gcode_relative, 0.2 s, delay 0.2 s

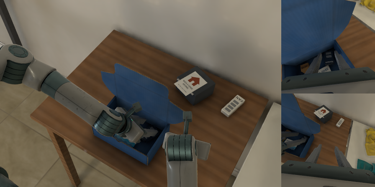R 592 -347 176, 55 5 -83, 20 -98 7, 57. L 622 -165 72, 59 -21 -78, -34 -94 0, 55. Base. Camera 69 -477 1157, 50 31 -81, 52 -85 0

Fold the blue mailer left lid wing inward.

T1 G91 G1 X16.5 Y6.1 Z6.1 A-2.8 B-1.0 C13.2 S29.5
T2 G91 G1 X-10.1 Y18.2 Z40.7 A5.1 B11.7 C-2.6 S30.4
